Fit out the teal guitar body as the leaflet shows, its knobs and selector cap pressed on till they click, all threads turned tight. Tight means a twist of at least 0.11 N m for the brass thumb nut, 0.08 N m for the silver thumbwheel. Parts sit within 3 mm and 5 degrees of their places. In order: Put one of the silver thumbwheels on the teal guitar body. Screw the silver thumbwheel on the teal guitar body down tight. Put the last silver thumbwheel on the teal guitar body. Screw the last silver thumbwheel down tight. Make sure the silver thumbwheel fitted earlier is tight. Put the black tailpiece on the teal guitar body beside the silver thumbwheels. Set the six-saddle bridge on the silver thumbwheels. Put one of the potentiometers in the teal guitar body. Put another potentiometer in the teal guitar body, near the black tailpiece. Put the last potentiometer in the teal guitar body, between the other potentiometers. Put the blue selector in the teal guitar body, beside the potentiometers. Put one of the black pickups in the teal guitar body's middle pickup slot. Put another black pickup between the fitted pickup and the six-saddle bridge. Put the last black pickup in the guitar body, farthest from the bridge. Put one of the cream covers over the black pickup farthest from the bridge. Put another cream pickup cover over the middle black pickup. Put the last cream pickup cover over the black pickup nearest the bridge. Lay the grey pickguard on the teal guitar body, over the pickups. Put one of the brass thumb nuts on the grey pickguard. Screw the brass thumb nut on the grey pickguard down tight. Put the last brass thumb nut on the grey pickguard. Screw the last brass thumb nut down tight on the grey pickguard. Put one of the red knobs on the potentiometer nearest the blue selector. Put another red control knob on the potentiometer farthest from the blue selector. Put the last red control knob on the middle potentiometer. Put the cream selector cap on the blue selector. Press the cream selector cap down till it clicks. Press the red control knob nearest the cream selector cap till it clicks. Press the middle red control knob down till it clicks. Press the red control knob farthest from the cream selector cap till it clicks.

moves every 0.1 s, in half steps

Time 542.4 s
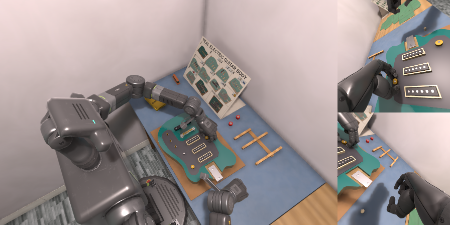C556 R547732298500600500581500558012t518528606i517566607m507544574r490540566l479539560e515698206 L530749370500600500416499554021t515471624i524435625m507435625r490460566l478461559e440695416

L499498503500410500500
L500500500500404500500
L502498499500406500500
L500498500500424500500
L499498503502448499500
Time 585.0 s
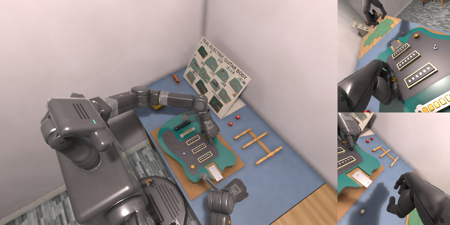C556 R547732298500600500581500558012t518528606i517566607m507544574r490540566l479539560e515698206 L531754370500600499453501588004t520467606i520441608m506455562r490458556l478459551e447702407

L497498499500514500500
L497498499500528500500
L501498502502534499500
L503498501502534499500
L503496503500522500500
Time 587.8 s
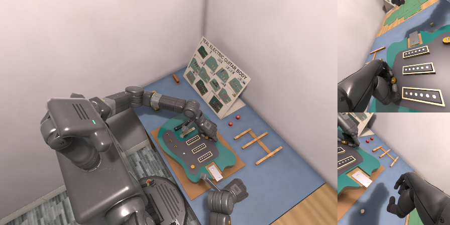C556 R547732297500600500581500558012t518528606i517566607m507544574r490540566l479539560e516698206 L531754370500600500415500552012t517472607i518433608m506457574r490460566l479461559e438705410

hold
Li500505500
Lt500502500i501505500
L498498501i501505500
Lt500502499i500501500
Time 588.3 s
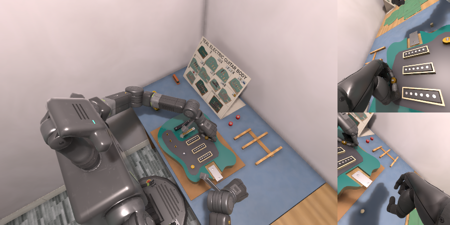C556 R547732297500600500581500558012t518528606i517566607m507544574r490540566l479539560e516698206 L531753370500600500415500552007t517471607i518440608m506457574r490460566l478461559e438705410

Lt501495497i501504497m500500499r500500499l500500499
Lt501491496i501507495m500500497r500500497l501500497
Lt501493498i501506497
Lt500494498i501507497m500500497r500500497
L498498501m500500497r500500497l501499497
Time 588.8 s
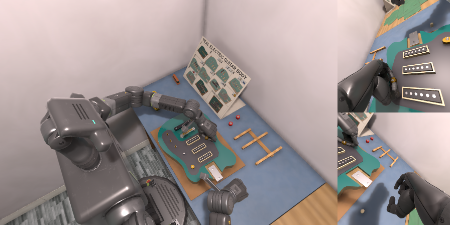C556 R547732298500600500581500558012t518528606i517566607m507544574r490540566l479539560e516698206 L531754370500600500415500552004t517468606i518441607m506457571r490460563l479461556e438705410

Lt500493497i501508496m500500497
L498498501500502500500t501493497m500500497r500500497
L498498501500506500500i502509496m500500497r500499497l500500498
L498498501500516500500t501493497m500500497l500500498
L498498501500528500500m500500497r500499497
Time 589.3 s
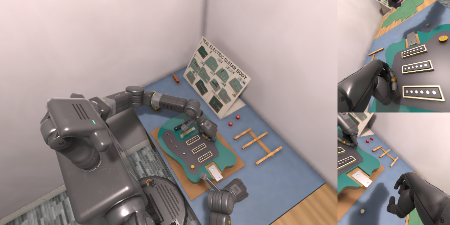C556 R547732297500600500581500558012t518528606i517566607m507544574r490540566l479539560e516698206 L531754370500600500420500559003t518467606i519441608m507456566r490459558l479460553e439705410

L500498500500540500500t501492496m500500497l500499498
L497498499500548500500i501510495m500499498r500499498
L497498499500540500500m500499498
L498498501500520500500t499491496m500499499r499499499l500499499
L498498501t499490495i502511494r499498499
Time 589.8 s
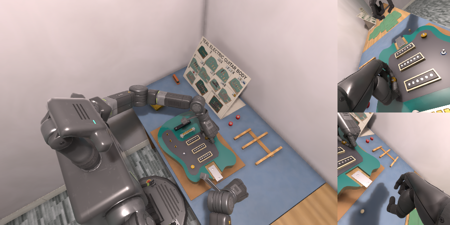C556 R547732297500600500581500558012t518528606i517566607m507544574r490540566l479539560e516698206 L531754370500600500440500580004t520467606i518441608m507455563r490458556l478459551e444702409

Lt499489494i503513493l500499500
Lt499487493i503514492
L498498501500506500500t499486493i502515491
L499498503499516498500
L503498503499524498500i501514492
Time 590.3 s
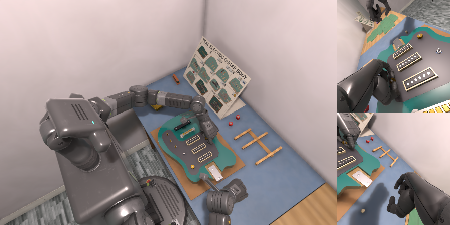C556 R547732297500600500581500558012t518528606i517566607m507544574r490540566l479539560e515698206 L530754369500600500447500585002t518466606i520442607m506455563r490457556l478458551e445702408

L503498503500526500500
L504498505500520500500
hold
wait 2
Lt500493497i500507497
Lt500501500i500501500
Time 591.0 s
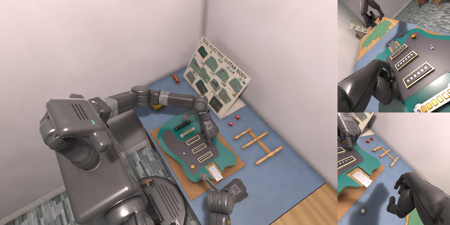C556 R547732297500600500581500558012t518528606i517566607m507544574r490540566l479539560e516698206 L530754369500600500457500590002t519466606i521443607m506455563r490457556l478458551e448701407

Li500499500
L503498503500498500500t500502499i500499499
L503498503500494500500t499502499i500499499
L501498504500490500500t499503500i500498499
L499498504500478500500t498505500i499493500m500501504r500502504l500501503
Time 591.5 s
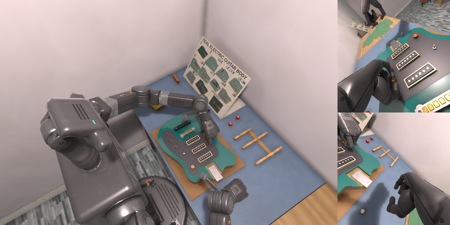C556 R547732297500600500581500558012t518528606i517566607m507544574r490540566l479539560e516698206 L531754370500600500454500589007t520470606i521440607m506455563r490457556l478458551e447701407

L499498503500462500500t497506501i497492500m500502507r500501504
L497500503500448500500t498502500m500501509r500502507l501502506
L497498503500442500500t499499500i497499500r500500504l500501503
L496498501500448500500t500498500m500499504r500500504l501502504e472504511
L498496501499460498500m500500502r500500502l501501503
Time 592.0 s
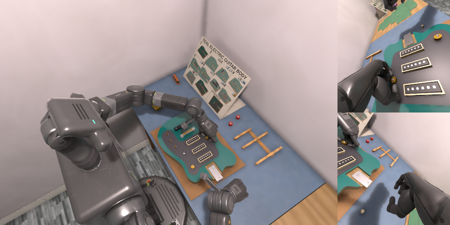C556 R547732298500600500581500558012t518528606i517566607m507544574r490540566l479539560e516698206 L531754370499600500421500561013t517473606i517433607m506457572r490459563l478460556e440703410

L498498501499478498500m500500502r500500502
L498498501500492500500r500500502
Lr500501501l500500501
Lr500501501
Lt500498500i500502500r500501501
Lt500495500i500504500
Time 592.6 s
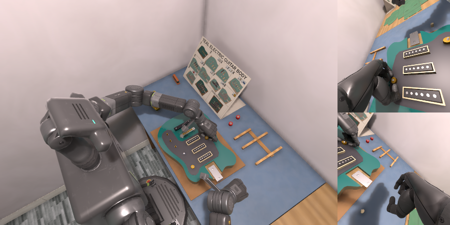C556 R547732297500600500581500558012t518528606i517566607m507544574r490540566l479539560e515698206 L531753370500600500415500552012t517472606i517434607m507457574r490460566l479461559e438704411

Li500504500
Li500505500
Lt500503500i500505500
hold
Lt501498498i501503498
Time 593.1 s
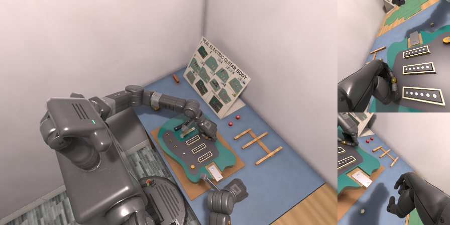C556 R547732298500600500581500558012t518528606i517566607m507544574r490540566l479539560e515698206 L531753370500600500415500552007t517470606i518439608m507457574r490460566l479461560e438704411

Lt501488495i502510494m500500497r500500498l500499498
Lt503480490i504517489r500500497l501500497
Lt502479489i504518488m500500497
Lt503478488i505520487m500500497r500500497l501499497
Li505521487m500500497r500500497l501499498
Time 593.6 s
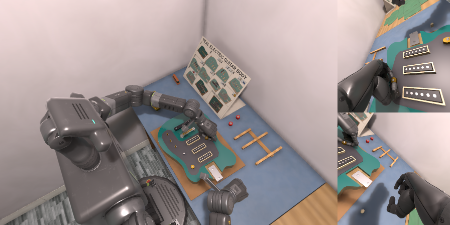C556 R547732298500600500581500558012t518528606i517566607m507544574r490540566l479539560e515698206 L531753370500600500415500552004t518468606i518440607m507457571r490460563l479461557e438704411

Li505521486m500500497l501500498
L498500501m500500497r500500497l500500498
hold
L498502501500504500500m500500497r500499497l500500498
L498502501500510500500m500500497l500499498
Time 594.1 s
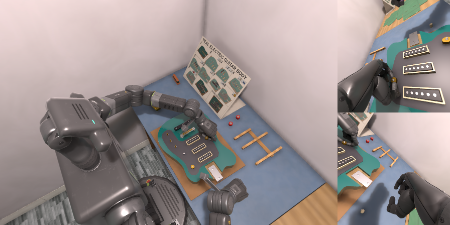C556 R547732297500600500581500558012t518528606i517566607m507544574r490540566l479539560e515698206 L531753370500600500415500553004t518467606i518440608m507456566r490460559l479460553e438704411

L497502499500520500500
L497502499500532500500m500499498r500499498
L497502499500540500500
L497500497501542502500r500499499l500499499
L497500497501528502500
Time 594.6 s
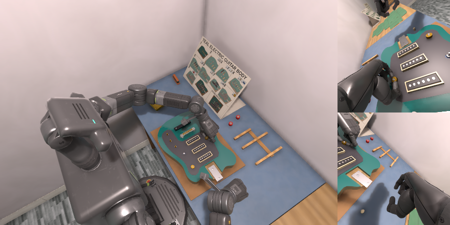C556 R547732298500600500581500558012t518528606i517566607m507544574r490540566l479539560e515698206 L531753371500600500436500577004t521467606i518440608m507455563r490458556l478459551e443702410

L497500497500512500500t499479487i505521485r499498499
hold
hold
L494502495500508500500
L494500495500516500500
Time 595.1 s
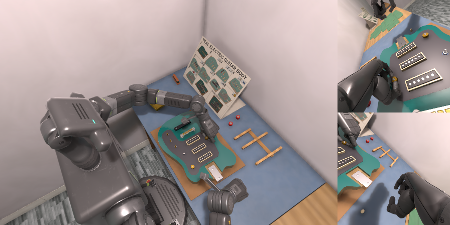C556 R547732298500600500581500558012t518528606i517566607m507544574r490540566l479539560e515698206 L531753371500600500439500579004t522467606i518440608m507455563r490457556l478458551e444701409

L496500495500520500500
L496500495500520500500t497479487
L494500495500514500500
hold
hold
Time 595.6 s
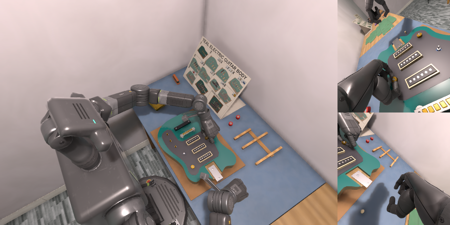C556 R547732298500600500581500558012t518528606i517566607m507544574r490540566l479539560e515698206 L532753370500600500449500586004t522467606i518440608m507455563r490457556l478458551e446701408

L495502497500510500500
L494502495500516500500
L494502495500520500500
L494502495500520500500
L495500497500514500500
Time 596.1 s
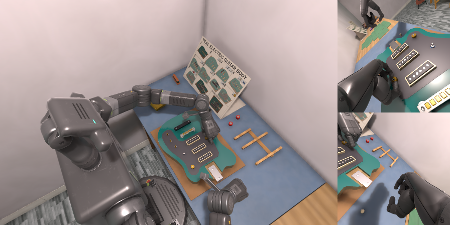C556 R547732298500600500581500558012t518528606i517566607m507544574r490540566l479539560e515698206 L532753370500600500460500592004t521467606i518440608m507455563r490457556l478458551e449700407

hold
Lt496480487i505522484
hold
L495502497500504500500t497477484i506524481
L495502497501514502500t498475483i506525480
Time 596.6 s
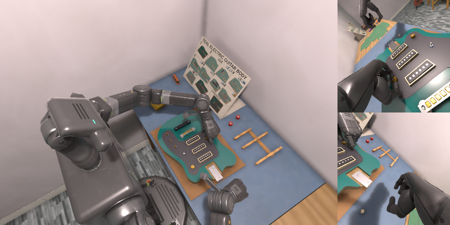C556 R547732297500600500581500558012t518528606i517566607m507544574r490540566l479539560e515698206 L532753370500600500462500592004t521467606i518440608m507455563r490457556l478458551e450700407

L495502497501524502500t498475482i506526479
L495502497500528500500
L495502497500528500500
L495502497500520500500
hold
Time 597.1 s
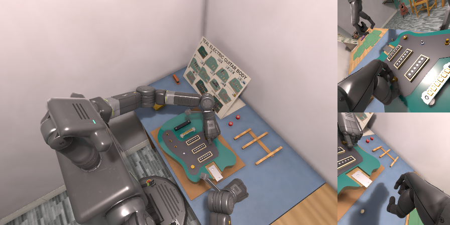C556 R547732297500600500581500558012t518528606i517566607m507544574r490540566l479539560e515698206 L532753370500600500480500598004t521466606i518440608m507455563r490457556l478458551e455698404

hold
L495502497500514500500
L495502497500526500500
L495502497500530500500
L495502497500530500500
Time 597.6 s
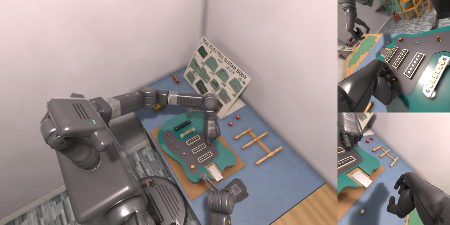C556 R547732297500600500581500558012t518528606i517566607m507544574r490540566l479539560e515698206 L532753370500600500496500600004t521466606i518440608m507455563r490457556l478458551e458697402

L495502497500520500500
hold
Lt496475482i506526478
hold
Lt499481488i505522484
Lt498493496i502508496
Lt500501500i500499500
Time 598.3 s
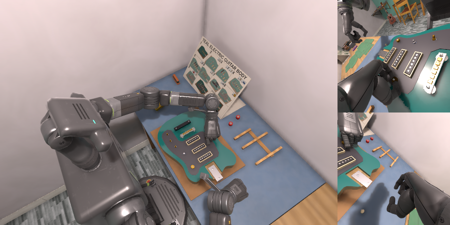C556 R547732297500600500581500558012t518528606i517566607m507544574r490540566l479539560e515698206 L532753370500600500501500600004t522467607i518440608m507455563r490457556l478458551e460696400

L494500500t500501500
Lt500502500i499497500
Lt500503500
Lt499506501i499495500m500500502r500501501l500501501
Lt497505500m500501506r500501502l500500503
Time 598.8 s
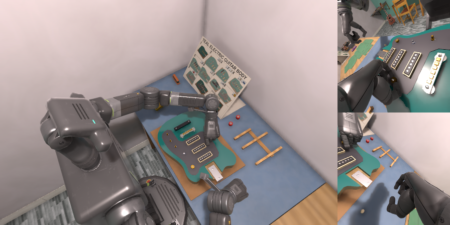C556 R547732297500600500581500558012t518528606i517566607m507544574r490540566l479539560e515698206 L531754369500600500502500600009t522471607i518437608m507455563r490457556l478458551e460696400

L498498501t497502500m500502507r500502506l500501504
Lt497500499i500499499m500501507r500501504l501503504
Lt498499500i500500499m500500505r500501507l501502505
Lm500499504r500501505l501500503
Ll500499503
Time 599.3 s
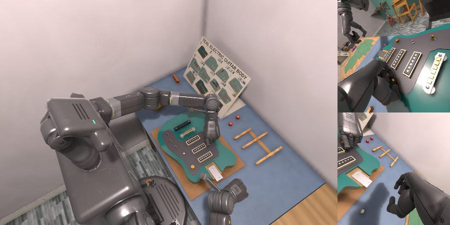C556 R547732297500600500581500558012t518528606i517566607m507544574r490540566l479539560e515698206 L531754369500600500502500600012t518473606i517434608m507457573r490459564l478461558e460696400

L496496501l500500502
L496494501r500500501
L498492501
L498490501
L498484501l501500500
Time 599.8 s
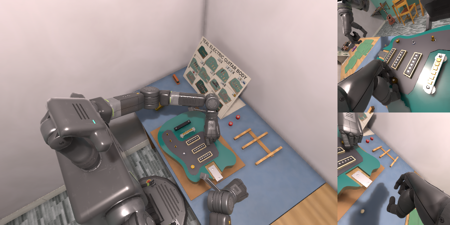C556 R547732297500600500581500558012t518528606i517566607m507544574r490540566l479539560e515698206 L531752369500600500502500600012t517472607i517434608m507456574r490460566l478461559e460696400

L499480503500496500500
L507470508500486500500e499484515
L515464514500476500500
L521468521500466500500
L526476523500462500500
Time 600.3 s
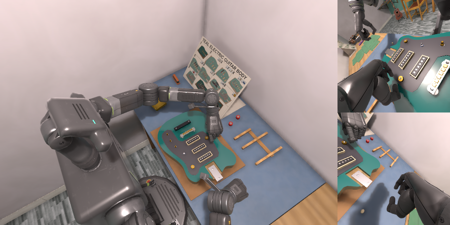C556 R547732297500600500581500558012t518528606i517566607m507544574r490540566l479539560e515698206 L535745372500600500486500599012t517472607i517434608m507456574r490460566l479461559e459693404

L523484520500464500500
L517490515500472500500
L507494510500484500500
hold
L498498501
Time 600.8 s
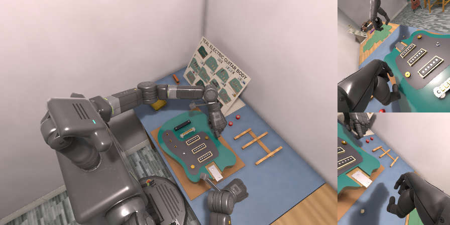C556 R547732297500600500581500558012t518528606i517566607m507544574r490540566l479539560e515698206 L539743376499600500465500594012t517472607i517434608m507456574r490460566l479461559e458692405

hold
hold
Lt500502504i500496506m499500504
Lt500513514i500484516m498495523
Lt501527517i502470517m498477542
Lt499535512i506470510m501446545
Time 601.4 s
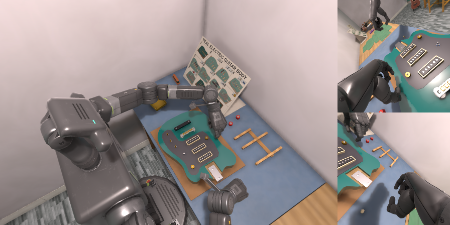C556 R547732297500600500581500558012t518528606i517566607m507544574r490540566l479539560e515698206 L539743375499600500466500594035t518484620i518415623m505454596r490460566l479461559e458692405

Lt499528503i505480501m502446529
Lt497515499m501459510
Li502495499m500481500
hold
hold
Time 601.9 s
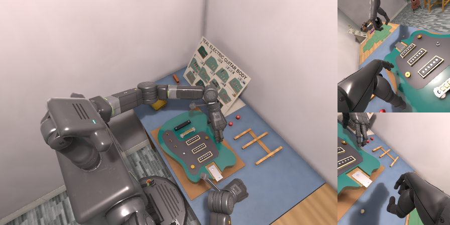C556 R547732297500600500581500558012t518528606i517566607m507544574r490540566l479539560e515698206 L539743375499600500466500594096t515512623i524394624m506395625r490460566l479461559e458692405

L504496507499490498500t500498501i500507501m500503500
L512496513501478497500t500492501i500512501m500509500
L519496519500466500500t500489501i500512501m500513500
L529494524500454500500t500486501i500512500m500512500
L538494534500442500500i500512500m500512500
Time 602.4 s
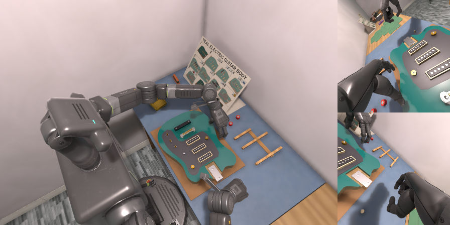C556 R547732298500600500581500558012t518528606i517566607m507544574r490540566l479539560e515698206 L544743379499600500444500583080t515502625i524408625m506406625r490460566l479461559e457693406

L546496538499432498500t500495499i500512500m500512500
L551502542501424497500t500498498i500512500m500512500
L554508544502422499500t500493499i500512500m500512500e510492497
L551512541502428499500t500489500i500505500m500512500e518490490
L545516536499436498500t500488500i500505500m500505500
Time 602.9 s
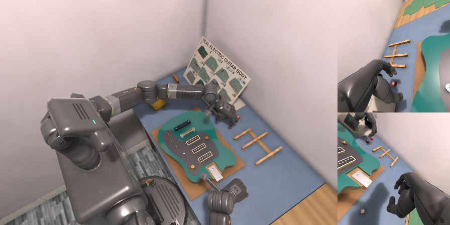C556 R547732298500600500581500558012t518528606i517566607m507544574r490540566l479539560e516698206 L556744389499600500407499536054t515492624i524425625m506422625r490460566l479461559e458691405

L534522529501448497500t500488500i500503500m500504500
L524526522502460499500t500497500m500502500
L512528511502478499500t501481497i499512498m500512497r500500498l500500498
L504524505502492499500t500498500i500501500m500501500r501500500l500501500
L499514503t501488498i500505499m500505499r500500499
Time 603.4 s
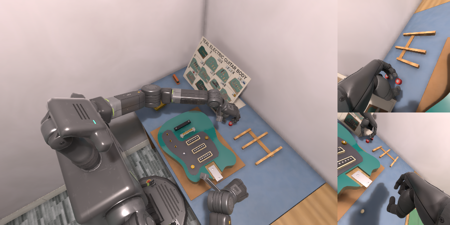C556 R547732297500600500581500558012t518528606i517566607m507544574r490540566l479539560e515698206 L564752395500600500400500501023t515472623i523434625m506434624r490460565l479461558e462693400

Lt500505501i501494501m500494502r500500501l500500501
hold
hold
L503500503
L509500508499498498500
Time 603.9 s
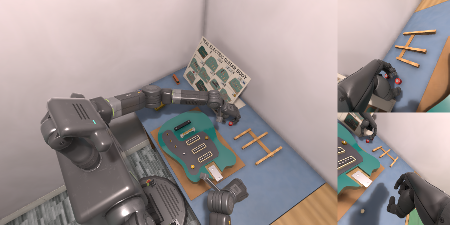C556 R547732297500600500581500558012t518528606i517566607m507544574r490540566l479539560e515698206 L564752395500600501400500501033t515477624i524429626m506428626r490460566l478461559e463693399

L514504510497498499500
L514512512
L513522508
L508528506
L501530504
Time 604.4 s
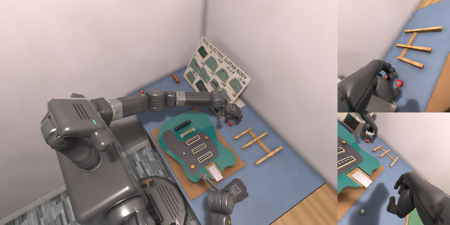C556 R547732297500600500581500558012t518528606i517566607m507544574r490540566l479539560e515698206 L568756397500600499400500500034t515477624i524429626m506428626r490460566l478461559e468693393

L498526501
L496518501
L498512501
hold
L497500499
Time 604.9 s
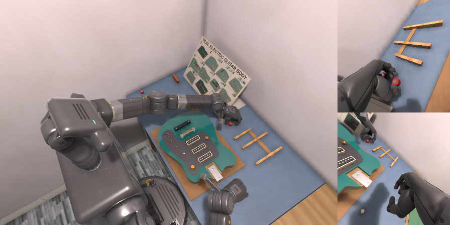C556 R547732297500600500581500558012t518528606i517566607m507544574r490540566l479539560e515698206 L568762398500600499400500500034t515477624i524429626m506428626r490460566l478461559e470694390

hold
hold
Lt500497500i500503500m500503500
Lt500495500i500506500m500506500
Lt500495500
Lt500496500i500506500m500506500
